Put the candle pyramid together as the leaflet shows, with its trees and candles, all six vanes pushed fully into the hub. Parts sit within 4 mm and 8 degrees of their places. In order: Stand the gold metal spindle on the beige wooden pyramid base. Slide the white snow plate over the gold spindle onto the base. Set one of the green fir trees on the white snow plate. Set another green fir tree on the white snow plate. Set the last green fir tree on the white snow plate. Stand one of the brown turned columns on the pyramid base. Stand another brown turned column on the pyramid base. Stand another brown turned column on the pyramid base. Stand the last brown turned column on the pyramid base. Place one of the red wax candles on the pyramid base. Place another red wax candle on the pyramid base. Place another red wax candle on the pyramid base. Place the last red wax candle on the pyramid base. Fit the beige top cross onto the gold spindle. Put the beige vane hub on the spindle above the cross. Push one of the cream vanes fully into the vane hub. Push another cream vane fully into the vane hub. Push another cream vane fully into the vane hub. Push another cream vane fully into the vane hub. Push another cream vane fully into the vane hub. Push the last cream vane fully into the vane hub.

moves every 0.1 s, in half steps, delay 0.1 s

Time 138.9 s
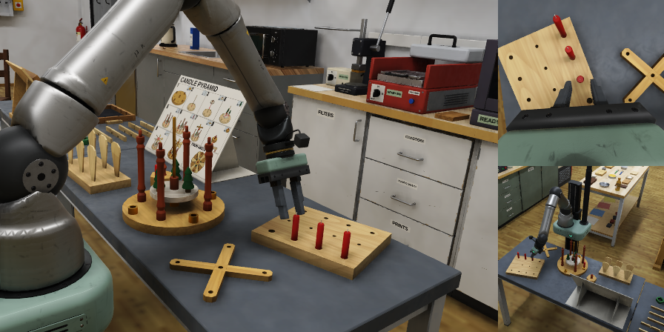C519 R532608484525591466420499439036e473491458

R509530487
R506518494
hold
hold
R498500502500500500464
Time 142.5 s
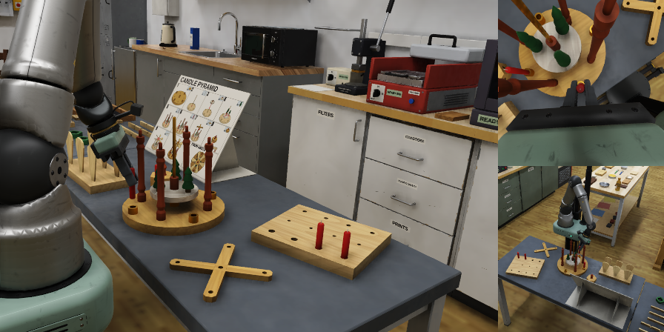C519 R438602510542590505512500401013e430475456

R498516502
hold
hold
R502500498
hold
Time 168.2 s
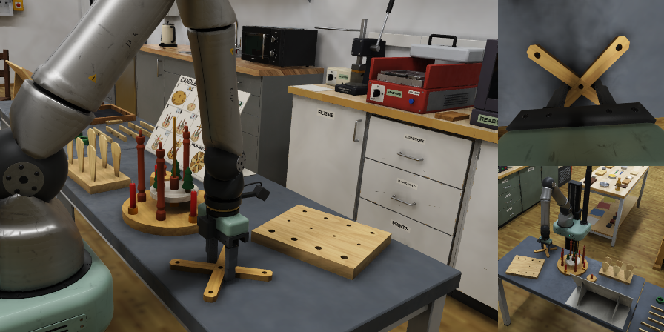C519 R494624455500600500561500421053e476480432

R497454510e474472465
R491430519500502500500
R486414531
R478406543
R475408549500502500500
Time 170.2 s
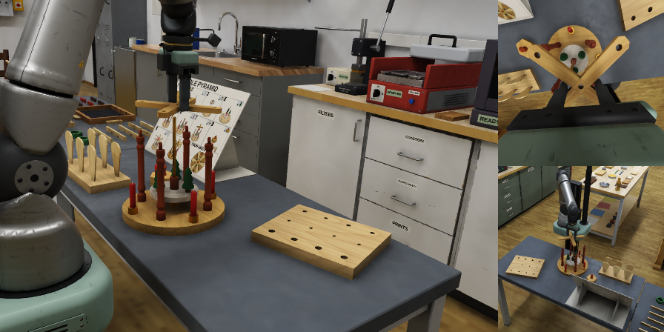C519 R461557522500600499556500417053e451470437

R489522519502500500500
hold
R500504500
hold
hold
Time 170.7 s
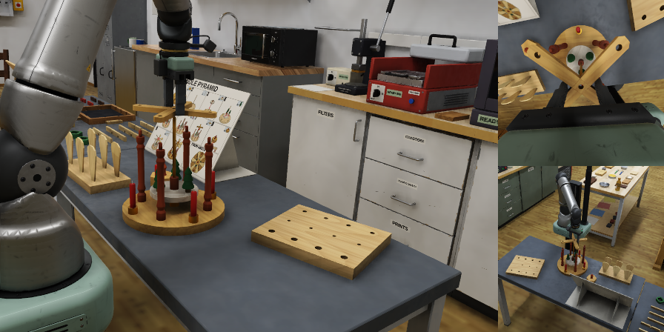C519 R460560524500600500556500417053e452471439

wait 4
R500502500
R500506500500502500500
R500508500
R500508500
R502508500
R502510502
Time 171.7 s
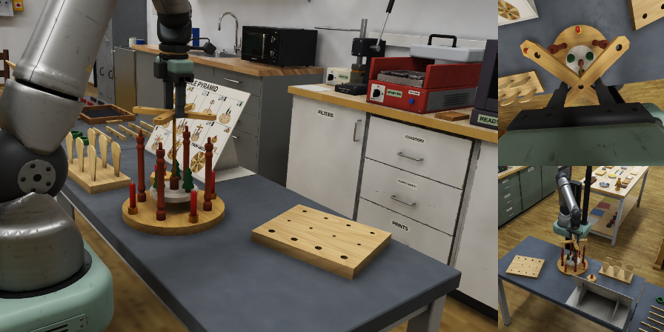C519 R460562524500600500555500416053e453471439

R500512502
R498510500
R500506498
hold
hold
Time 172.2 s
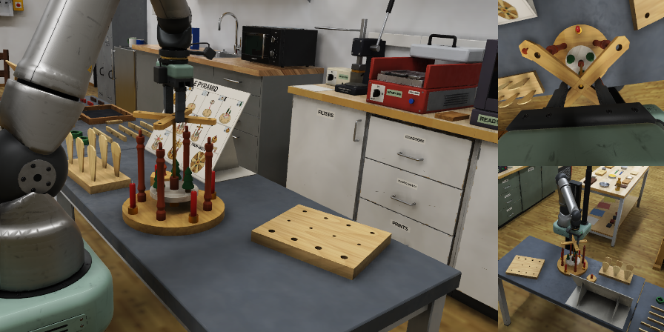C519 R460564524500600500555500416053e453472440

hold
R500514500
R500530502
R500534502
R500528500
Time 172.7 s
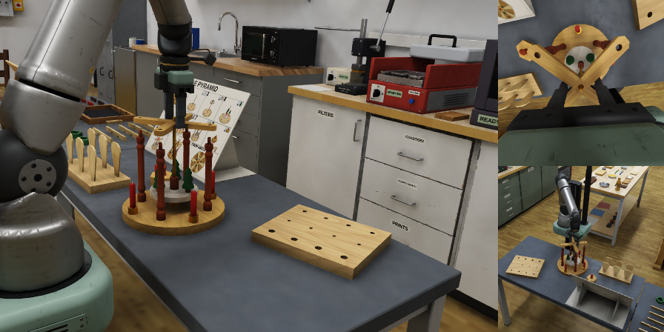C519 R460569524500600500555500416053e454473442

R500522500
R500520500
R500518500
R500516500
R500516500
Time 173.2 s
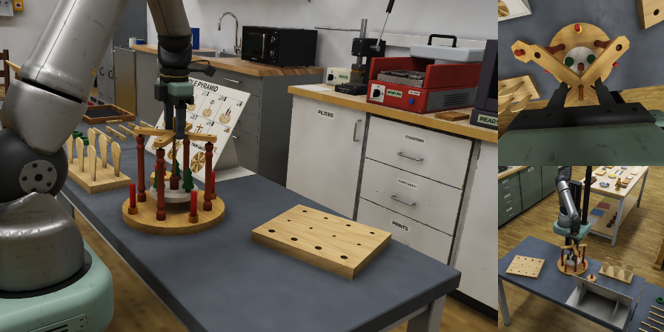C519 R460575524500600500555500416053e456474444

R500514500
R500508500
hold
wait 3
R500504500500500500516
hold
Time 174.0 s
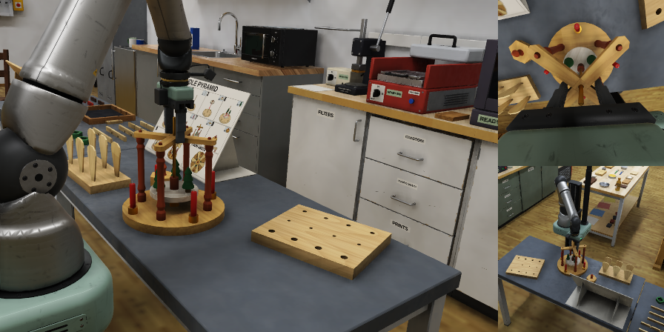C519 R460576524500600500555500416055e456475445

hold
hold
hold
hold
R500480500
R498456502
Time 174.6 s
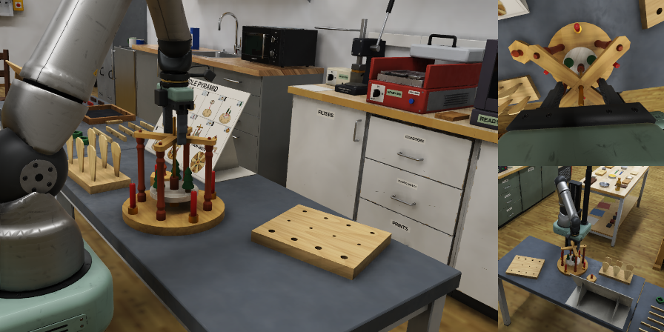C519 R460575524500600500555500416069e456474444

R497430510
R493418522500500500524
R485428549
R476450573500502500500
R473482590e516542571
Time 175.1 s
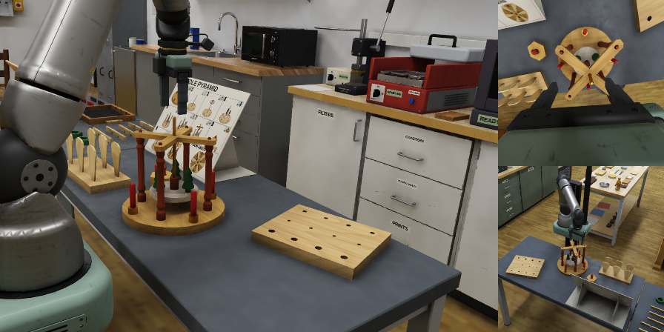C519 R457557534500600500554500416093e453475447

R469508594
R471532594
R469548588
R474562580502502500500
R476570573
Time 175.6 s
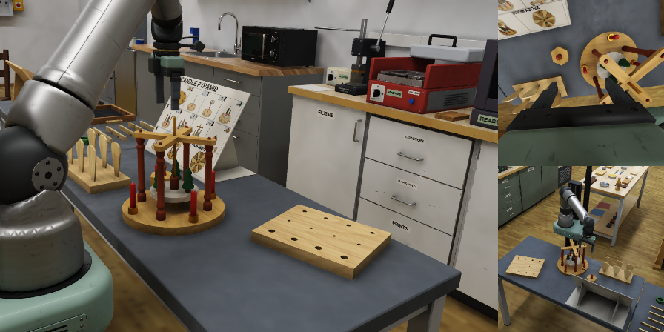C519 R449566558500600500554500416093e454491470

R480580565
R481586557
R485592547
R488596539502502500500
R494598528e500558536
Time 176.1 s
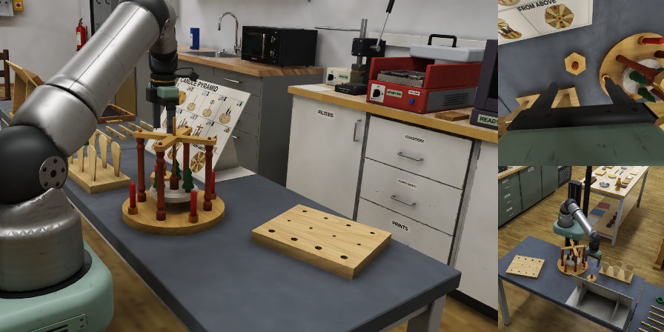C519 R444589573500600500553500415093e451509485

R495592518e504552530
R497572510e501538520
R498548504e501524512
R498524500e502510506
hold
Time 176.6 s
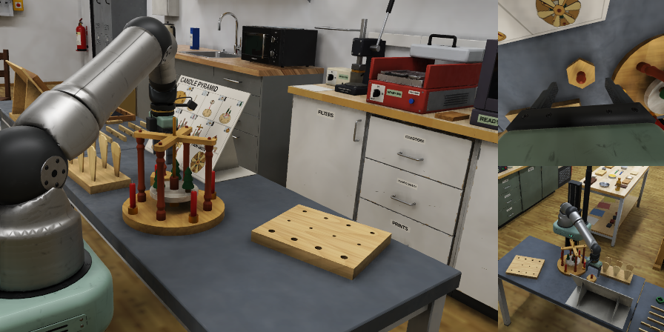C519 R443606576500600500553501415093e452518490

R500500500
hold
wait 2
R500514500
R500530500
R500540500498502498500
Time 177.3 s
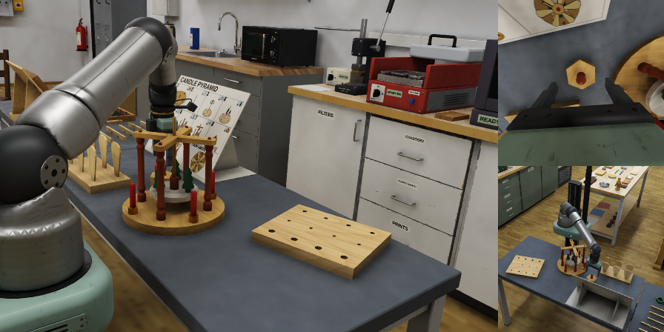C519 R443608576500600501553501415093e452519491

R500544500
R500546500
R500544500
R500538500
R500530500
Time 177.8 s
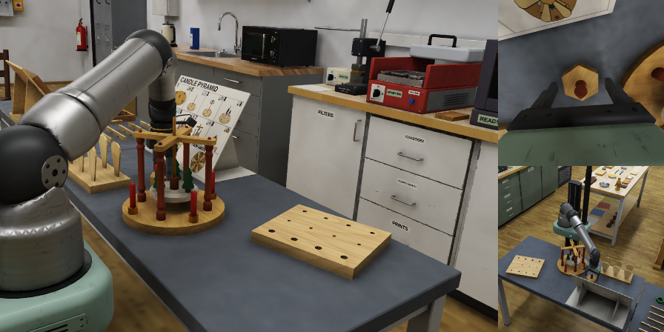C519 R443620576500600500552500415093e451526494

R500518500
hold
hold
R500500500500500500460
R500500500500500500460
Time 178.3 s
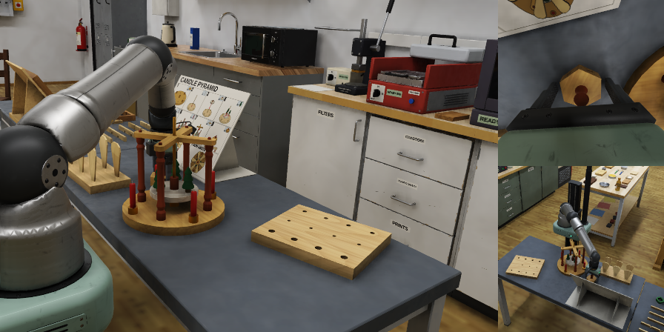C519 R443623576500600500552500414093e451527494

R500500500500500500460
R500500500500500500460
R500498500500500500490
R500498500500500500490
R500500500500500500490
R500500500
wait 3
R500476500
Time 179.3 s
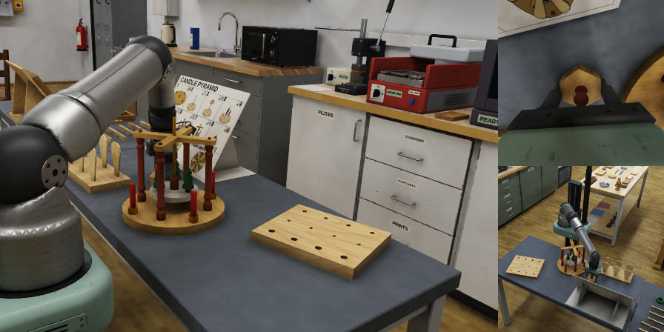C519 R443623576501600500552500414068e451527494

R500450500
R500422498
R502406498
R502394494500498500500e505450476
R505392486500494500500
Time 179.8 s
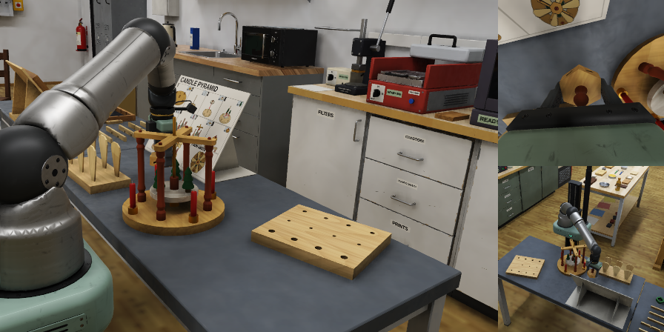C519 R443602575501600500552500415068e451516489

R510398469498488500500
R514402455498484500500
R519410443500484500500
R522416433500484502500
R524424427500484502500
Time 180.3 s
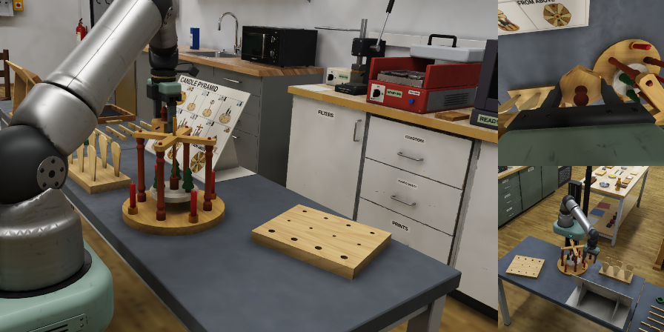C519 R448576562500600501564500423068e455496474

R526430422498484500500
R527434416498484500500e514438419
R529440414500484500500e511442413
R531448408500484500500
R529456406498484500500
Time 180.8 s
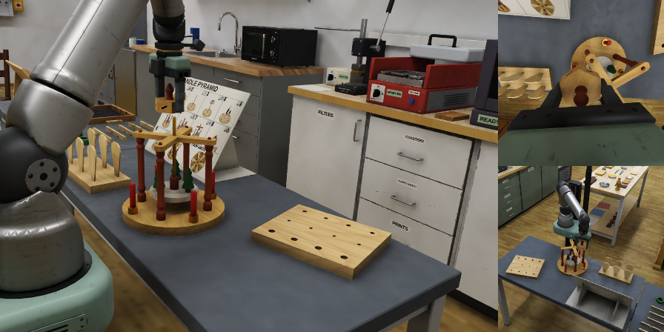C519 R455559539501600502575501433068e457478451

R527476416498486500500
R524496431498488500500
R514512457
R505520484500498502500
R502516498
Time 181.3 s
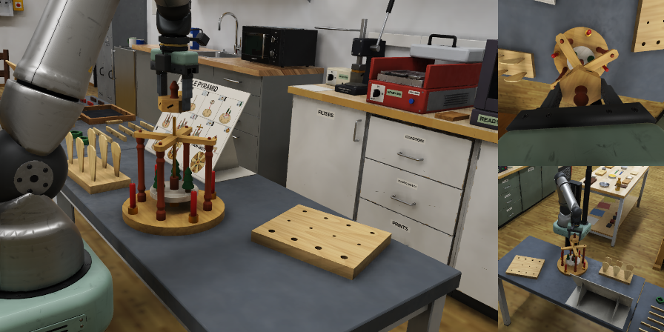C519 R460558524500600501580500440068e454471438

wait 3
R500500500
hold
hold
R500504500500500498500
R500506500
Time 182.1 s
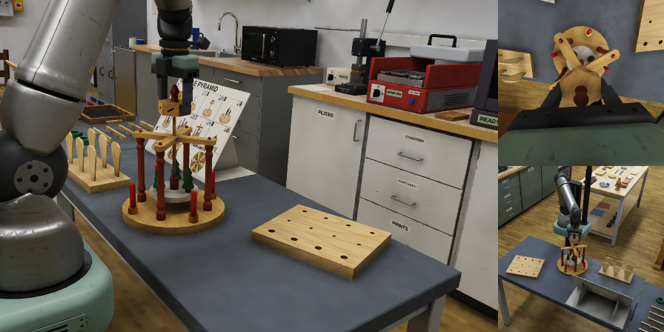C519 R460559524500600501580500440068e454471438

R498508502498500498500
R500508500
R500510500
R500510500
R500512500
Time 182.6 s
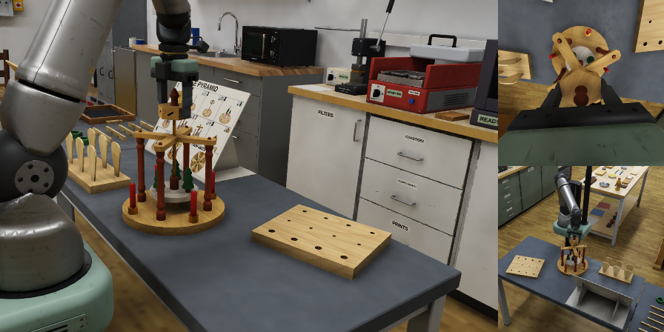C519 R460562524501600500580499440068e455472439

R500514500
R500516500
R500516502
R500516500
R500516500
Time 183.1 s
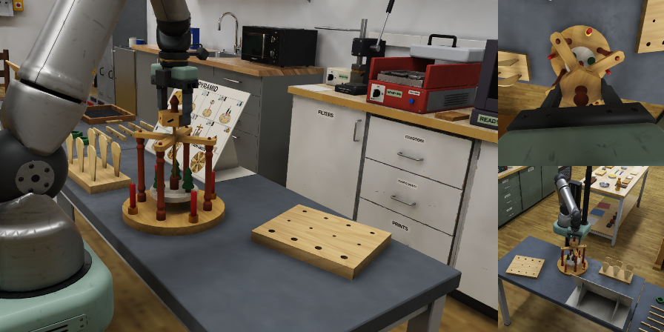C519 R460566524501600500580499440068e456473441

hold
R500506500
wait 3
R500506500500500500516
hold
hold
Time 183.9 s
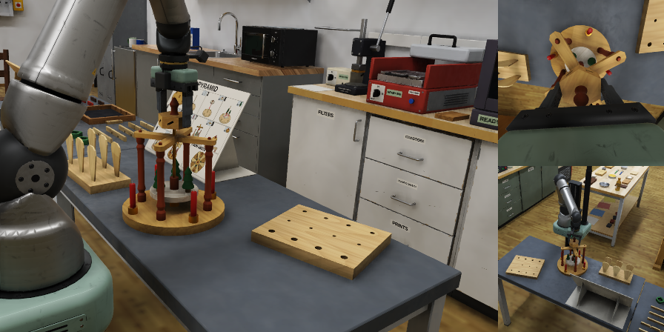C519 R460567524501600500580499440084e456473441

hold
hold
hold
R500478500
R500452500
R500426498
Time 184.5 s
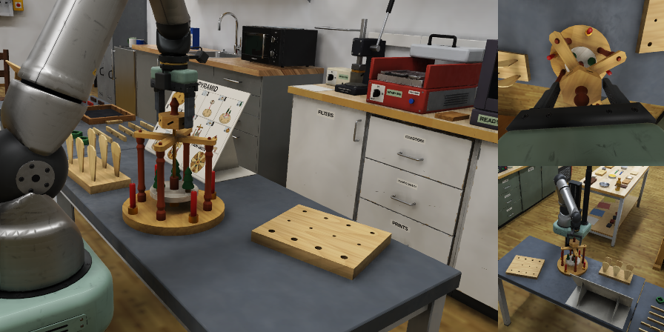C519 R460564524501600500580499440084e455472439

R500412498
R500424500
R500448500
R500474500
hold
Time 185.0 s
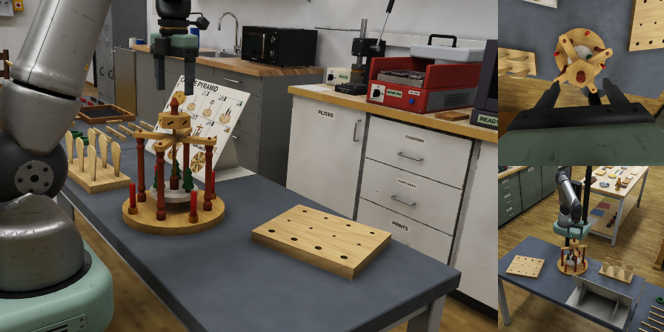C519 R460546524501600500580499440084e451469435

hold
hold
R500500500
B500504500
B500513500
B500524500
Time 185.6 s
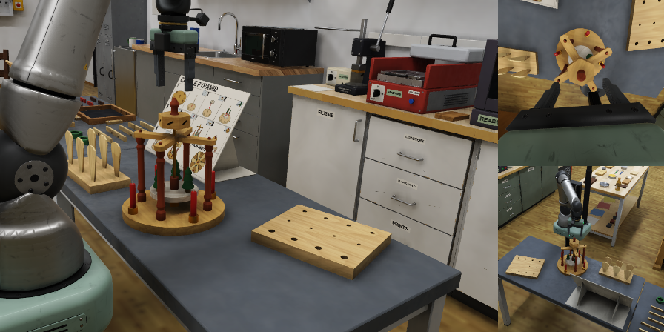C519 R459545525501600500580499440084e450469436

B500534500
B500543500
B500550500
B500556500
B500561500
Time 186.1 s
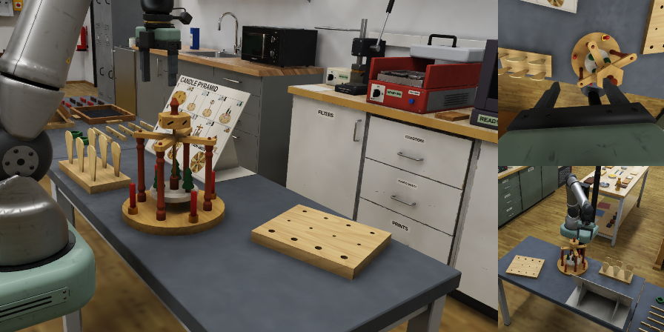C519 R446545543501600500580499440084e438469452

B500565500
B500567500
B500567499
B500566499
B500564500
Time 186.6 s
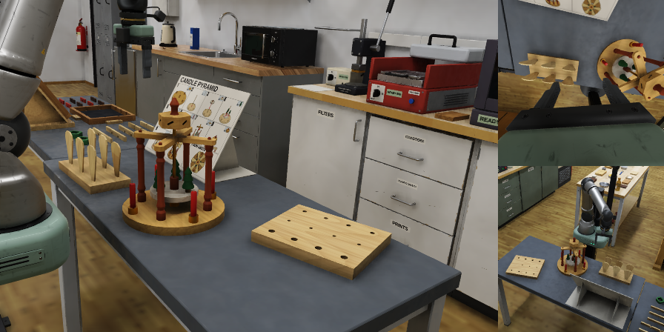C519 R422545574501600500580499440084e413469486

B500561500
B500555500
B500549500
B500541500
B500532500
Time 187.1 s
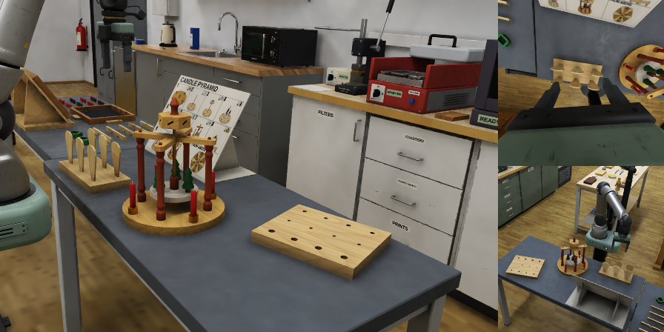C519 R404545598501600500580499440084e395469509

B500523500
B500514500
hold
hold
B500500500
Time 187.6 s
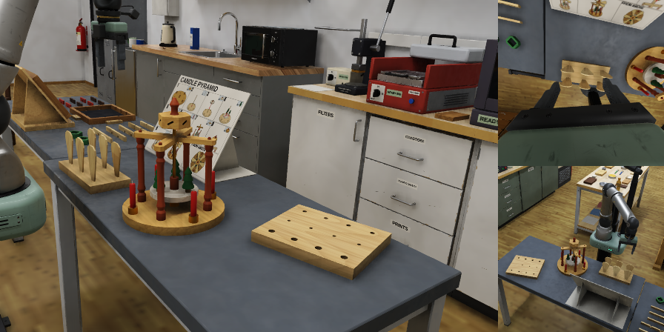C519 R400545603501600500580499440084e391469514

R500500500
hold
R502500498 B500502500
R502500498
R502500498 B500502500
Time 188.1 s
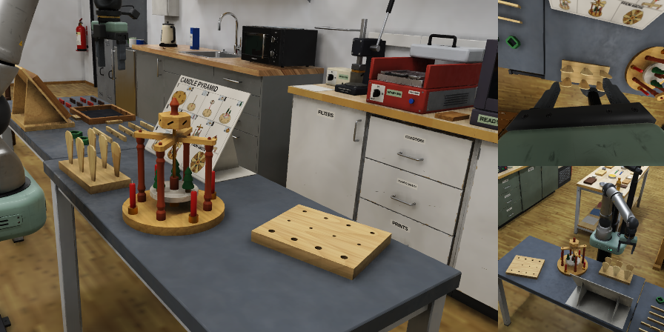C519 R400545603501600500580499440084e391469514

R504500496 B500502500
R502500496 B500503500
R502500496 B500503500
R504500494 B500503500
R506500494 B500504500
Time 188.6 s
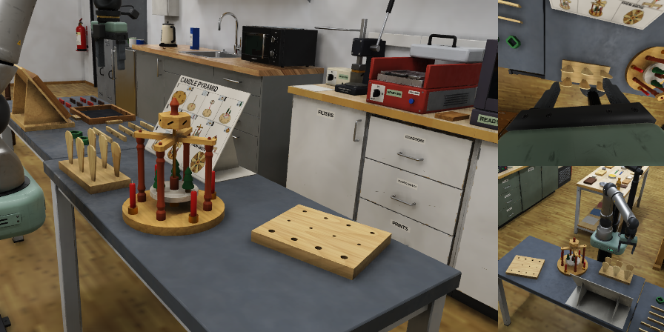C519 R400545603501600500580499440084e389469515

R506500494 B500504500
R506500494 B500505500
R508500492 B500505500
R506500492 B500505500
R507500490 B500506500
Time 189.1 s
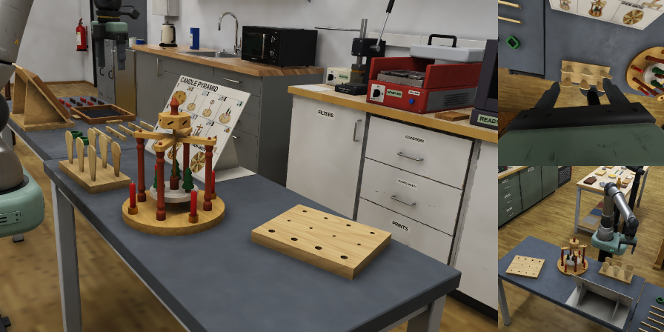C519 R400545603501600500580499440084e387468515

R507500490 B500506500
R508500492 B500507500
R509500489 B500507500
R509500487 B500507500
R507500488 B500508500
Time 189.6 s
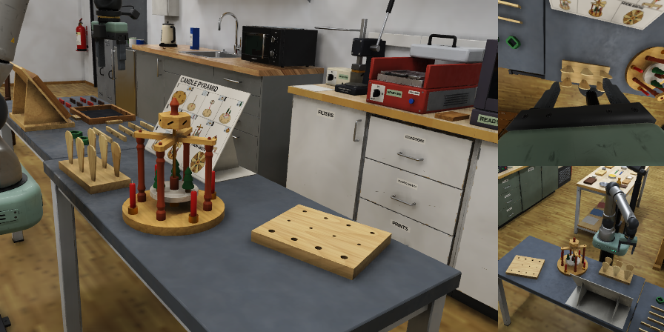C519 R400545603501600500580499440084e384467516

R509500487 B500508500
R509500487 B500509500
R511500485 B500509500
R511500485 B500509500
R511500485 B500509500
